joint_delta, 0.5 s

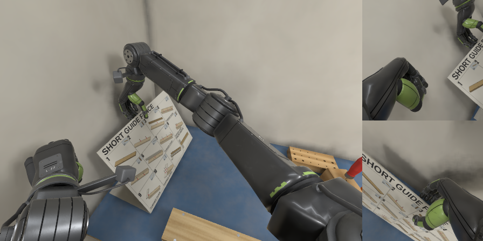R joints 83 11 -52 44 65 -96 -18, 615 -128 1065, -30 -25 -92, 64 67 -39, 45, tips 15 17 124, 21 77 126, 4 77 125, -12 78 122, -28 80 109. L joints 35 3 -46 139 -31 -111 33, 438 73 1117, 57 7 -82, -81 -11 -57, 0, tips 21 -44 80, 17 -48 124, 6 -44 75, -10 -40 66, -22 -38 59. Torso joints 468. Base. Camera 101 -40 1448, 69 -35 -63, -45 -89 0

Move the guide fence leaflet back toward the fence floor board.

R478504499510494516501499t500500500i500500500m500500500r500500500l500500500 Lt500500500i499500500m500501500r500500500l501500501 B500500500
